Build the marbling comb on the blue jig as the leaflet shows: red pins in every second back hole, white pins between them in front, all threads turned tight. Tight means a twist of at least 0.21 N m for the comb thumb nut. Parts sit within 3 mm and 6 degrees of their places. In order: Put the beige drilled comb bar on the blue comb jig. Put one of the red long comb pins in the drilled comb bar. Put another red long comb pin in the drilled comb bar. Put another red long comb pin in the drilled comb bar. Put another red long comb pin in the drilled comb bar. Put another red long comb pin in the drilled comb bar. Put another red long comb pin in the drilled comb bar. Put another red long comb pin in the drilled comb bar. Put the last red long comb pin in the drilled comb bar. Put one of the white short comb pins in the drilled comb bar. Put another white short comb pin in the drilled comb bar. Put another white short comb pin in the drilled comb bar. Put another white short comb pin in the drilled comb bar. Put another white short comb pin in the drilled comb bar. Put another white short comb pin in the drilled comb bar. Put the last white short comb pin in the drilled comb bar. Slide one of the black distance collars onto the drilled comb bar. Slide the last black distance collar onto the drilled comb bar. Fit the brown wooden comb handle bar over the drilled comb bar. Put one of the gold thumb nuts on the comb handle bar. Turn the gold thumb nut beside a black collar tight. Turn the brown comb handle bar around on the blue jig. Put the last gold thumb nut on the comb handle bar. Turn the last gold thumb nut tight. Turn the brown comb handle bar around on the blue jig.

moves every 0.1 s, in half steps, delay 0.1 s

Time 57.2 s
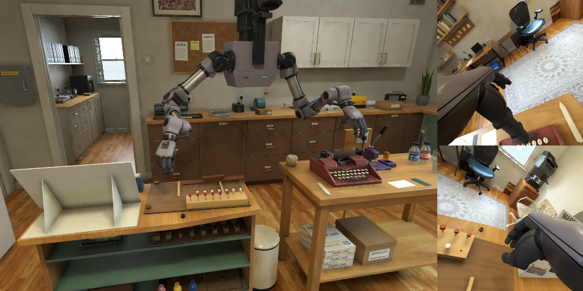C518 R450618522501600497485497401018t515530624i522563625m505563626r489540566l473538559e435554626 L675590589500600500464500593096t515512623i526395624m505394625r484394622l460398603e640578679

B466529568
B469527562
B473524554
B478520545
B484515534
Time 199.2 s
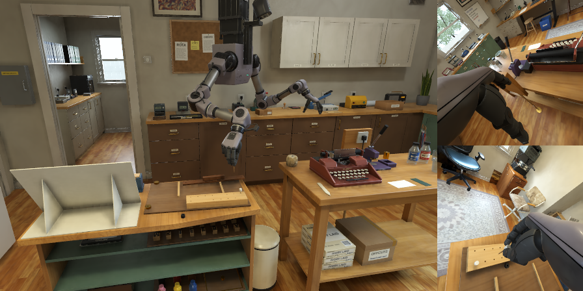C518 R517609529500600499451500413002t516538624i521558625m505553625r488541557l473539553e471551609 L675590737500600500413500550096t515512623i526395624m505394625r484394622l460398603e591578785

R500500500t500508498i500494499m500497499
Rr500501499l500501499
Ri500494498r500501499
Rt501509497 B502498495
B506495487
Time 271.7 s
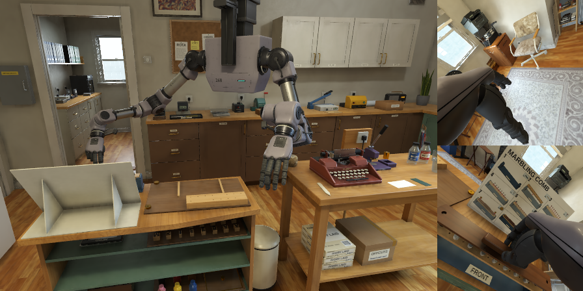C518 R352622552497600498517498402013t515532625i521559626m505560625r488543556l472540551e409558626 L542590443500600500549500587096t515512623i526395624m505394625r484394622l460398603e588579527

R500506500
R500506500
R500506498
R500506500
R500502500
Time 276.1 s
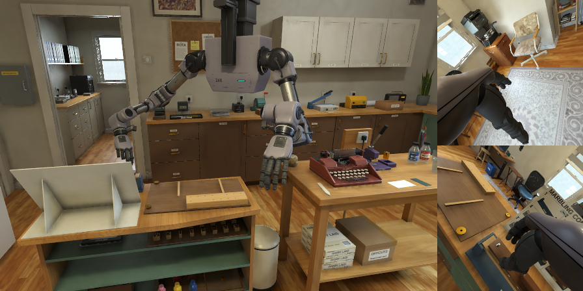C518 R387622563498600499553500415039t515520624i523574625m505574626r489540566l473538559e414552649 L542590443500600500549500587096t515512623i526395624m505394625r484394622l460398603e588578527

R598530530502468498500
R583540524501474496500
R564552520502480498500
R547562514502484500500
R530564509502490500500
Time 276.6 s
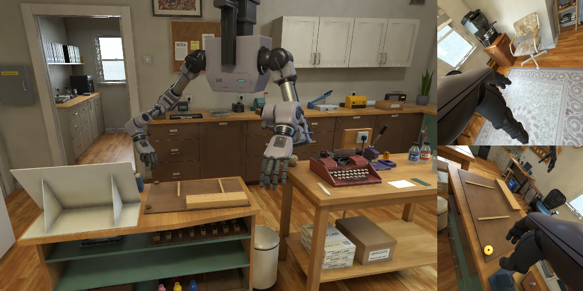C518 R411631570500600500573500432039t515520624i523574625m505574626r489540566l473538559e426559653 L542590443500600500549500587096t515512623i526395624m505394625r484394622l460398603e588579527

R517560503500494498500
R506554501
R502540502
R500520502
hold
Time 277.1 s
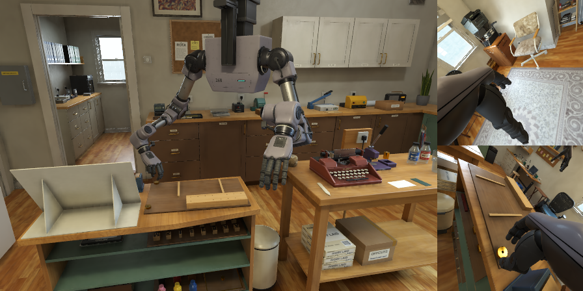C518 R416646571501600500577499436039t515520624i523574625m505574626r489540566l473538559e437570647 L542590443500600500549500587096t515512623i526395624m505394625r484394622l460398603e588579527

hold
R500500500
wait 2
R500514500
R500528500t500503500i500498500m500497500
R502532500t500506500i499495500m500494500
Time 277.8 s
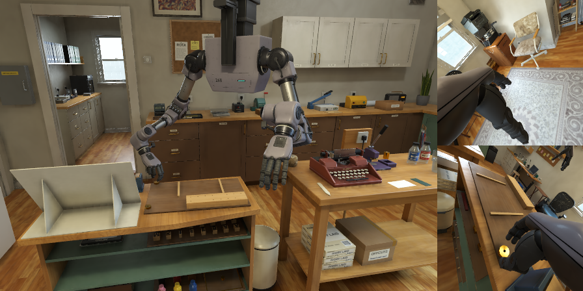C518 R415648572500600500577500436039t515520624i523574625m505574626r489540566l473538559e438571646 L542590443500600500549500587096t515512623i526395624m505394625r484394622l460398603e588579527

R500526500500500502500t500506500
R500514500t500505500i499495500m500494500
Rt500504500i499494500m500497500
Rt500504500i499494500m500500499
R498502500t500504500i499494500m500500499
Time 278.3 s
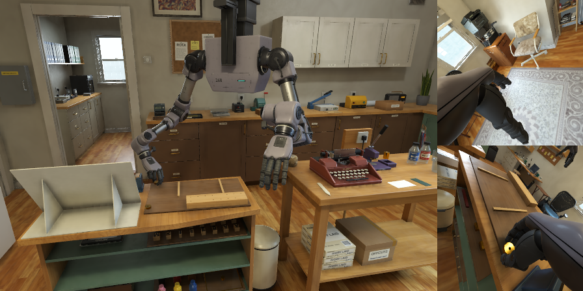C518 R416653571500600500577500436025t515527624i522567626m505567626r489540566l473538559e440573643 L542590443500600500549500587096t515512623i526395624m505394625r484394622l460398603e588579527

Rt500502499i500498499m500497499
Rt500508498i500494498m500494499r500500499l500500499
Rt501515496i499491497m500492498r500500497l500500497
Rt501517495i499491497m500492497
Ri499491497m500492497r500500497
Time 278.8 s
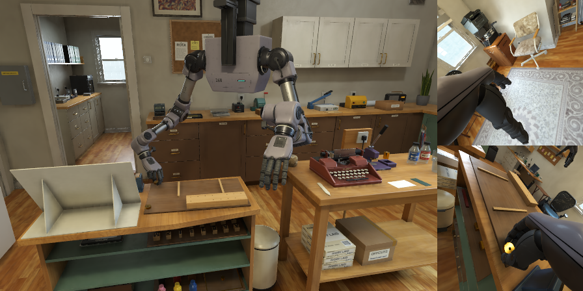C518 R416653571500600500577500436021t515529624i522564625m505566625r489541564l473538558e440573643 L542590443500600500549500587096t515512623i526395624m505394625r484394622l460398603e588579527

Rm500491497r500500497l500500498
R500496500l500500498
R500474500r500500497l500500498
R498448500500498500500l500501498
R489428498500494500500r500501497l500501498
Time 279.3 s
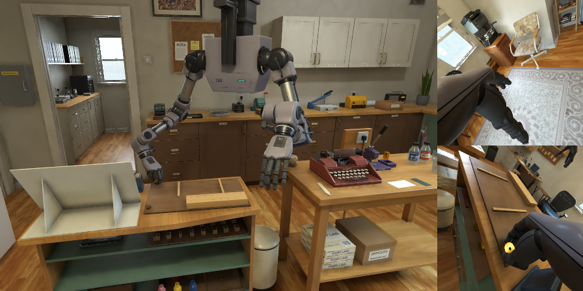C518 R416651571500600500577500436020t515530624i522564625m505565625r489541560l473538554e439572644 L542590443500600500549500587096t515512623i526395624m505394625r484394622l460398603e588579527

R480420491500488498500
R467422485500480498500
R456428479500472500500r500501499l500501499
R449442476502468500500
R447456476502466498500
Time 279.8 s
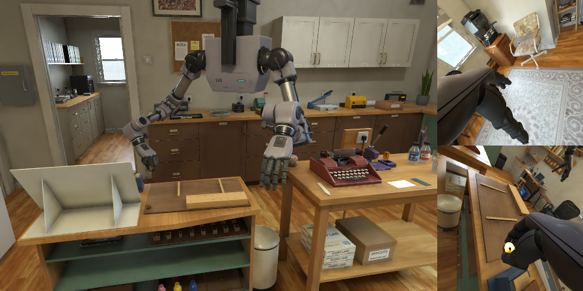C518 R408630568499600500587501450020t515530624i522564625m505565625r488542557l473539552e424564643 L542590443500600500549500587096t515512623i526395624m505394625r484394622l460398603e588579527

R445464475500464498500
R447470476500466500500
R447474476500466502500
R450482478502468502500
R460504482502476500500
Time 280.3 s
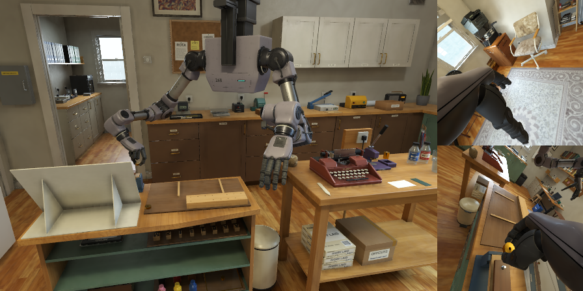C518 R395622563500600499597500477020t515530624i522564625m505565625r488542556l472539552e419566628 L542590443500600500549500587096t515512623i526395624m505394625r484394622l460398603e588579527

R478526490502486500500
R493530497
R500520498500498502500
R500510498
R500508500
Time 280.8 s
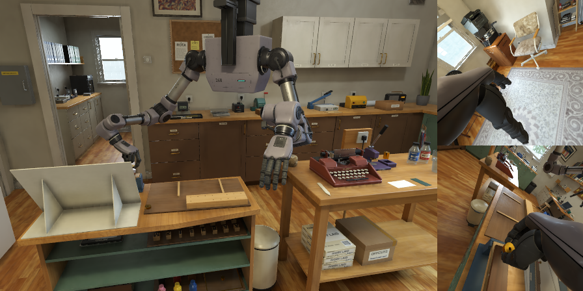C518 R389626560500600500599500490020t515530624i522564625m505565625r488542556l472539552e419569615 L542590443500600500549500587096t515512623i526395624m505394625r484394622l460398603e588579527

hold
hold
R500502500
hold
hold
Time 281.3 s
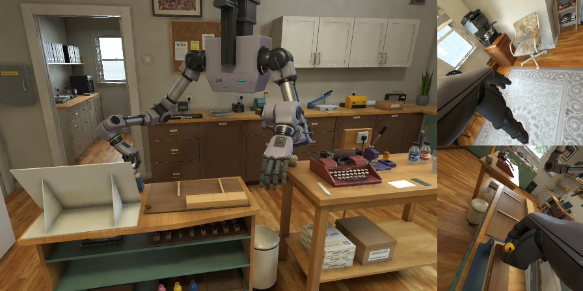C518 R389627560500600500599500490020t515530624i522564625m505565625r488542556l472539552e420569615 L542590443500600500549500587096t515512623i526395624m505394625r484394622l460398603e588579527

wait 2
R498500500
R498502500
R498502500
R500502500
R500502500
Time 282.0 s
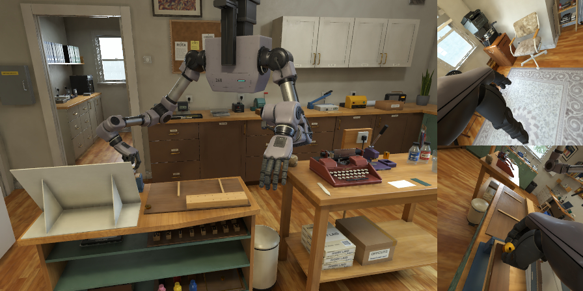C518 R389627560500600500599500490020t515530624i522563625m505565625r488542556l472539552e420569615 L542590443500600500549500587096t515512623i526395624m505394625r484394622l460398603e588579527

R500504500
R500506500
R500506500
R500504500
hold
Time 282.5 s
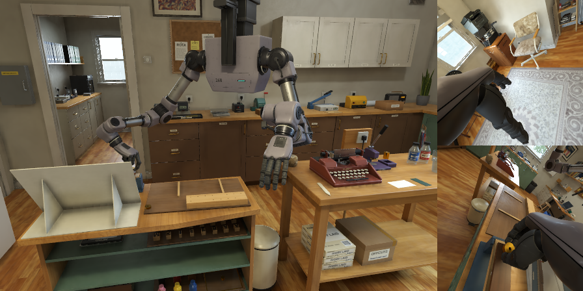C518 R389628560500600500599500489020t515530624i522564625m505565625r488542556l472539552e420569614 L542590443500600500549500587096t515512623i526395624m505394625r484394622l460398603e588579527

hold
R500502500t502519494i499491498m500489496r500501499l500501499
R500506500t503523492i499488497m500487495
R500506500500514500500t503524491m500486494
R500502502500534500500i499488496
R501500504500566500500
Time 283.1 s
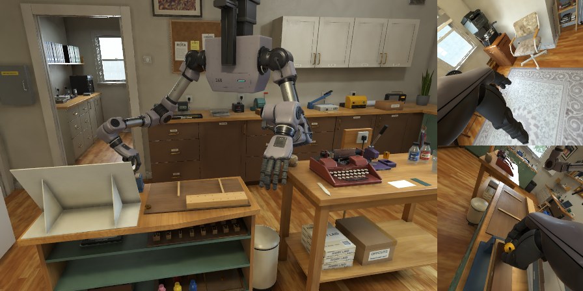C518 R389629560500600500599500486019t515530624i522563625m505565625r488543556l472540551e420569615 L542590443500600500549500587096t515512623i526395624m505394625r484394622l460398603e588579527

R500500502500592500500
R500500502500602500500
R502500502498608500500
R502500502498610500500
R502502502498606500500
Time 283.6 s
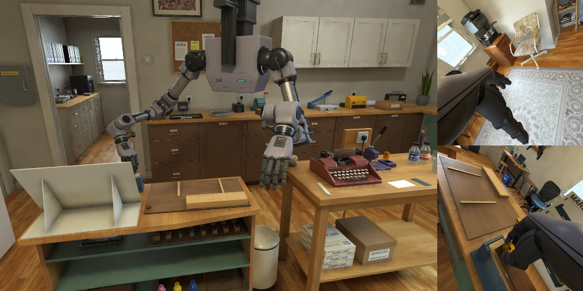C518 R389629560500600501551501414019t515530624i522563625m505565625r488543556l472540551e421561645 L542590443500600500549500587096t515512623i526395624m505394625r484394622l460398603e588578527

R502502500498606500500
R504500499498608502500
R504500499498608502500
R502500500498610502500
R502500500500610502500
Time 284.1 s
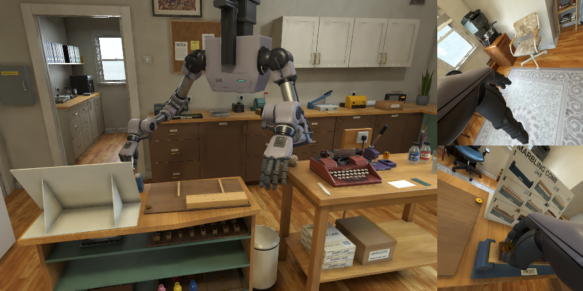C518 R390629560501600500467501406019t516531624i522564625m505565625r488543556l472540551e436567652 L542590443500600500549500587096t515512623i526395624m505394625r484394622l460398603e588579527

R502502498500608502500
R500502498500606502500
R498500498502608502500
R498500498502608502500
R500500498502608502500
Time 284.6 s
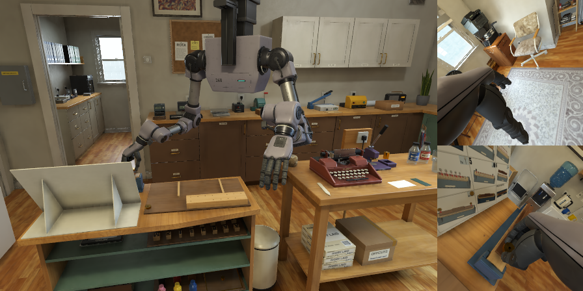C518 R389630559501600499403500476019t516530624i522563625m505565625r488543556l472540551e460582633 L542590443500600500549500587096t515512623i526395624m505394625r484394622l460398603e588579527

R498500500502608500500
R498500500502608500500t501518494i499491497m500490496
R498500500502608500500t500506498i500497499m500496499
R500500500502592500500t501500500i500501500m500501500
R500500498502522500500t501500500
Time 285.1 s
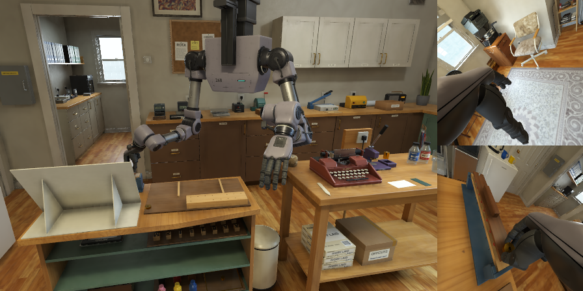C518 R389630559500600499426501567020t516530624i522563625m505565625r488543556l472540551e460585606 L542590443500600500549500587096t515512623i526395624m505394625r484394622l460398603e588579527

R502500500502442500500t501500500i500501500m500501500
R505500503502402500500t500500499i500501500
R505498503500392500500t499497500i500503500m500503500
R502496502500394500500t499495500i501505500m500504500r500499503l500499502
R502494502500394500500t499495500i500505499m500503500r500497506l501498505
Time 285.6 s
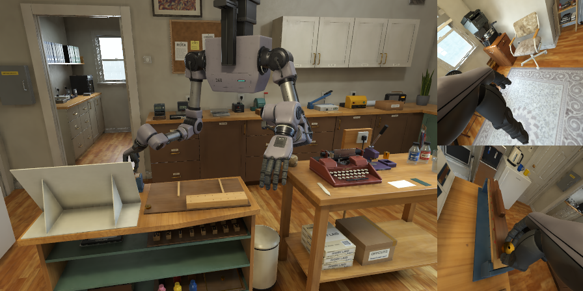C518 R389629559501600500405500532025t516527624i522567626m505567625r488543556l472540551e463585616 L542590443500600500549500587096t515512623i526395624m505394625r484394622l460398603e588579527

R502496502498392500500t499497500i500503500r500497506l501497506
R500498502498394500500i500501500r500498506l500498505
R500498502498394500500i500499500r500500505l500500504
R500498502498394498500i500499500
R500498502497394496500r500500502
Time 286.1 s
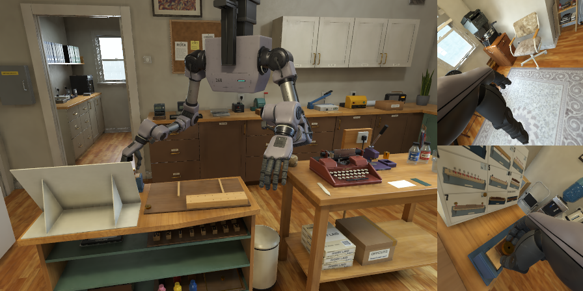C518 R390629559499600502421500439033t515523624i523571625m505570625r489540564l473537558e453578642 L542590443500600500549500587096t515512623i526395624m505394625r484394622l460398603e588578527

R498498502498392498500l500500501
R496498503498392498500
R496498503500392498500
R496496503499394496500
R498498500499394496500
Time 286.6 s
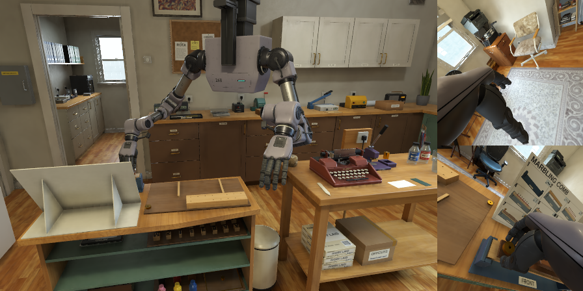C518 R389629560498600501507501400033t515523624i523571625m505570625r489540566l473538560e426561651 L542590443500600500549500587096t515512623i526395624m505394625r484394622l460398603e588579527

R498498498499394496500
R500500498499394496500
R500500498500392498500
R500500498502398498500t500501500i500498500m500499500
R501498496504420497500t500504500i500495500m500495500
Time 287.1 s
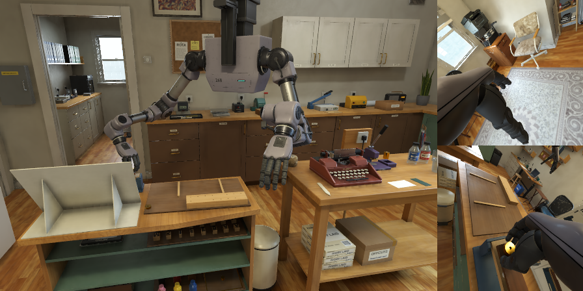C518 R389629560499600499586500450033t515523624i523571625m505570625r489540566l473538560e419566629 L542590443500600500549500587096t515512623i526395624m505394625r484394622l460398603e588579527

R503496495504450497500
R502496500502474500500t500504500i500495500m500495500
R500498500t500503500i500495500m500495500
Rt500504500i500495500m500495500
Rt500499500i500495500m500501500
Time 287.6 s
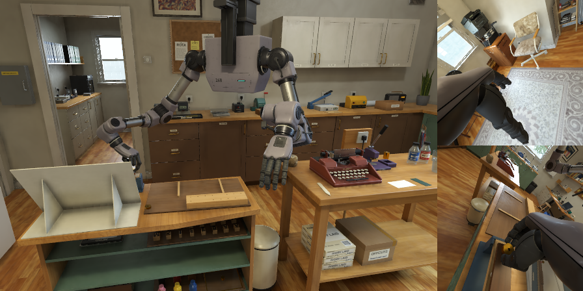C518 R389629560500600499600500490023t515527624i522564625m505565626r489540566l473538560e420570614 L542590443500600500549500587096t515512623i526395624m505394625r484394622l460398603e588579527

R500500500502508500500t501506499i500497499m500497499
R500502498500544500500t501516495i499493497m500492496r500500497l500500498
R498502498500586502500t502519494i499493497m500490496
R498500498500606500500t501519494i499491497r500500497l500500497
R500500498498610500500t502520494i499490497m500490496r500500497
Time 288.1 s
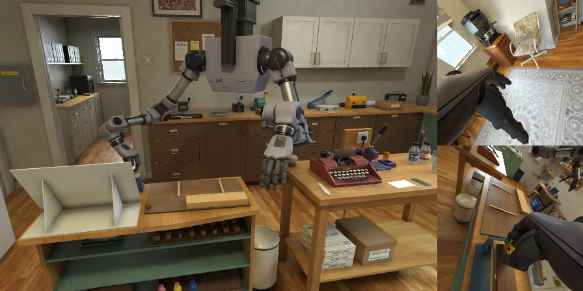C518 R389629560499600501591501459020t515529624i522563625m505564625r489540564l473538558e419568624 L542590443500600500549500587096t515512623i526395624m505394625r484394622l460398603e588578527

R500500498498612500500t502522493i499488496m500488495l500500498
R500500500498610500500t502523492r500500497l500500498
R498500498498610500500r500500497l500500498
R498500498496608503500t503523492l500500498
R500500498496608503500r500501497l500501498
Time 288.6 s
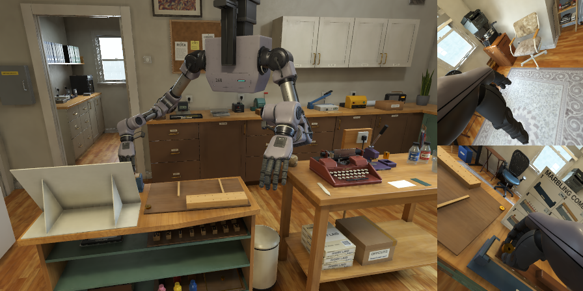C518 R389629559501600502515502401019t515529624i522562625m505564625r489540560l473538555e424561649 L542590443500600500549500587096t515512623i526395624m505394625r484394622l460398603e588578527

R500500498498608502500
R498500498500610502500l500501498
R498500498500612502500r500501499l500501498
R498500498500612502500
R498500500502612502500
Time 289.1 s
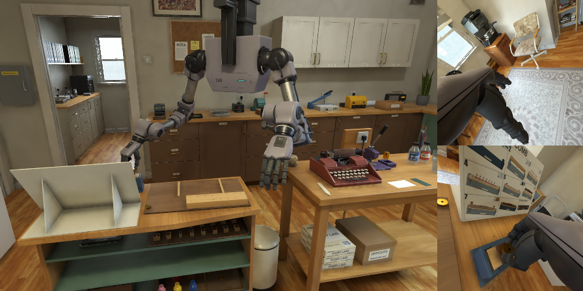C518 R389629559501600500425501434019t515529624i522562625m505563625r488541556l472539552e450576644 L542590443500600500549500587096t515512623i526395624m505394625r484394622l460398603e588579527

R500500500502612502500
R500500500502610502500
R500500500502612502500
R500500500502614502500t502519494i499490497m500490496r500501500l500501500
R500500500504610499500t501507498i500496499m500496499
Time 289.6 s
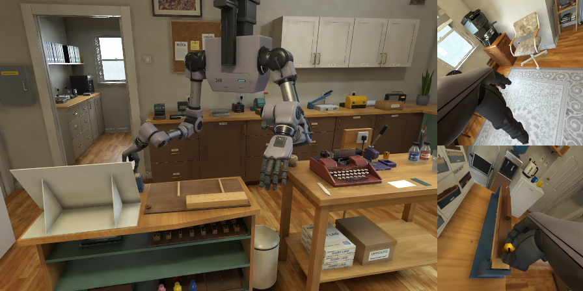C518 R389629559500600499405501531019t515529624i522562625m505564625r488542556l472540551e463585617 L542590443500600500549500587096t515512623i526395624m505394625r484394622l460398603e588579527

R500500500504600499500t500499500i500501500m500501500r500499500l500499500
R502500500502528500500r500499500l500499500
R502500500502446500500i500501500m500501500
R503500504502402500500t501500500i500501500
R502496500500390500500t500498500i500502500m500502500
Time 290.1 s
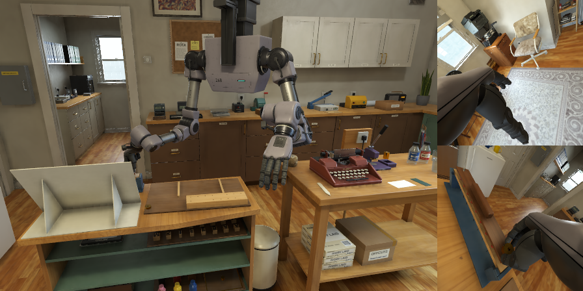C518 R388629559500600500426500567023t515527624i522564625m505565625r488542556l472539551e460585605 L542590443500600500549500587096t515512623i526395624m505394625r484394622l460398603e588579527

R500494500500390500500t500495500i501506500m500505500r500500502l500499502
R500496500500388500500i501506500r500499505l500499504
R500498500498388500500t500498500r500499505l500498505
R502498500498390500500i500501500r500499506l500499505
R502498500498386498500r500499505l500500504
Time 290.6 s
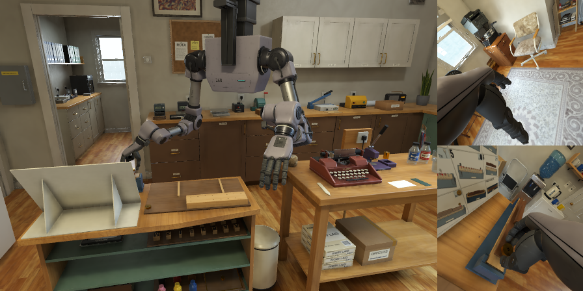C518 R389629559500600501404500473033t515522624i523571625m505570625r489541560l473538555e460582632 L542590443500600500549500587096t515512623i526395624m505394625r484394622l460398603e588578527

R500498500498386498500l500500503
R500498500498390498500r500500502
R500498500498390498500
R500498502498390498500
R498498502500392498500
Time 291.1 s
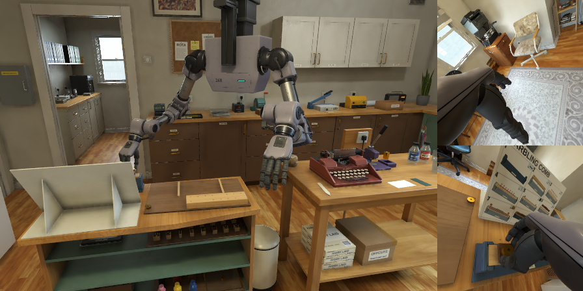C518 R389629559499600501483501401033t515523624i523571625m505570625r489540566l473537559e430563652 L542590443500600500549500587096t515512623i526395624m505394625r484394622l460398603e588579527

R498498500500392498500
R500496498499392496500
R500496498499388496500
R500500498499388496500i500499500m500499500
R500502500502386498500t500504500i500495500m500495500
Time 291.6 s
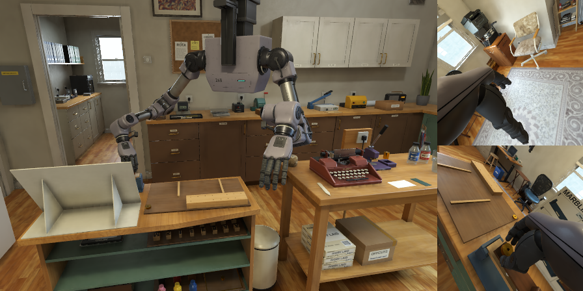C518 R389629559499600500566501425033t515523624i523571625m505570625r489540566l473537559e419563638 L542590443500600500549500587096t515512623i526395624m505394625r484394622l460398603e588579527

R500500500502390498500
R502498498502424498500t500504500i500495500m500495500
R502498498504468497500t500503500i500495500m500495500
Rt499499500i500495500m500495500
Ri500499500m500495500
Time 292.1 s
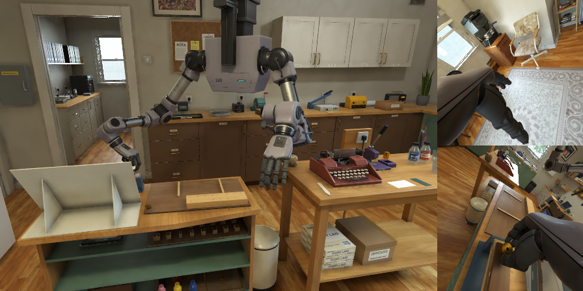C518 R389629559500600499599500490023t515526624i522565626m505564625r489540566l473537559e420570614 L542590443500600500549500587096t515512623i526395624m505394625r484394622l460398603e588579527

R500500500500504502500t500503499i500497499m500499499
R498500500500536502500t501515497i499493498m500496498r500500499l500500499
R498502502500580500500t502521495i499490497m500493497r500500497l500500497
R498500502500604500500t503521494i499489497m500492497
R500500502500610500500t504522493i499487496m500490496r500500497
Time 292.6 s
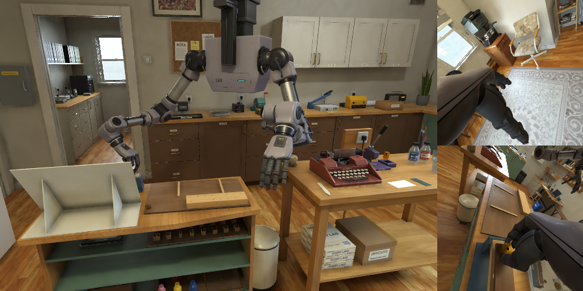C518 R389629559499600500593501463019t514528624i522563625m505561625r489540564l473537558e419568622 L542590443500600500549500587096t515512623i526395624m505394625r484394622l460398603e588578527

R502502502498612500500t505523492i499486495m500489495r500500497l500500498
R502502502498610500500l500500498
R502502502498608500500r500500497l500500498
R504500499496606501500r500501497l500501498
R504500499496608501500
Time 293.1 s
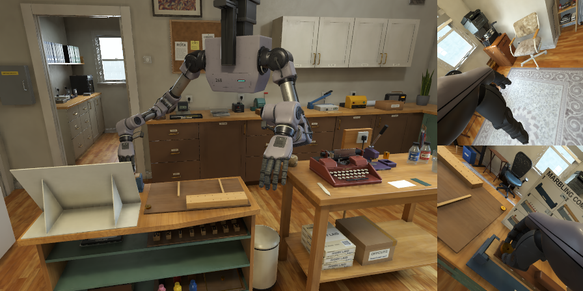C518 R389629559500600502518502402018t514529624i522563625m505560625r489540560l473537555e424561648 L542590443500600500549500587096t515512623i526395624m505394625r484394622l460398603e588578527

R504500499498608500500r500501498l500501498
R502500498498610502500
R500500498500612502500
R500500498500614502500r500501499l500501499
R500500498500610502500
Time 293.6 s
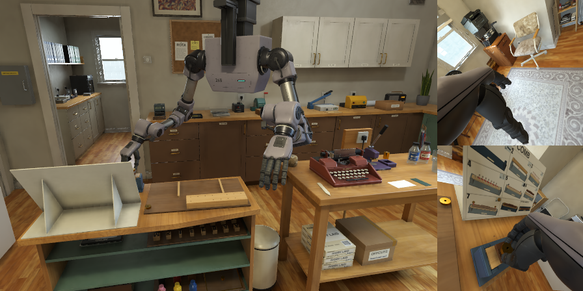C518 R389629559501600500427501432018t514529624i522563625m505560625r488541557l473539552e449576645 L542590443500600500549500587096t515512623i526395624m505394625r484394622l460398603e588579527

R500500498502612502500
R500500498502614502500
R500500498502610502500
R500500498502612502500t504522493i499488496m500492496r500501500l500501499
R498500498502610502500t502510497i500494498m500496498
